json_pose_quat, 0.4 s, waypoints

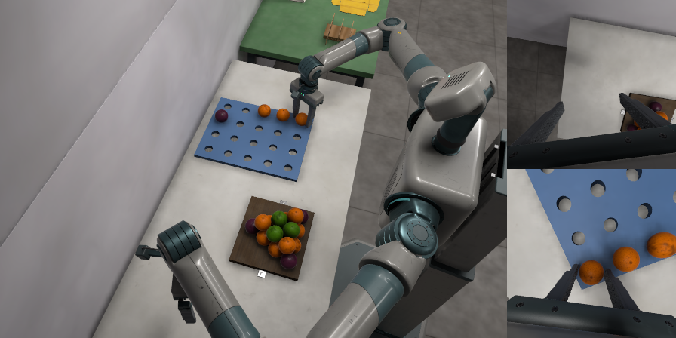R 492 -355 838, 0 0 -100, 92 -39 0, 61. L 502 504 1073, 0 0 -100, 41 -91 0, 128. Camera 244 782 2079, 21 -54 -81, -92 -39 2
{"right": {"position": [0.492, -0.355, 0.838], "rotation": [0.001, 0.835, 0.550, 0.000], "gripper": 0.061}, "left": {"position": [0.502, 0.504, 1.073], "rotation": [0.000, -0.977, -0.211, 0.001], "gripper": 0.128}}

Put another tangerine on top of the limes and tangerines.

{"right": {"position": [0.492, -0.354, 0.838], "gripper": 0.055}}
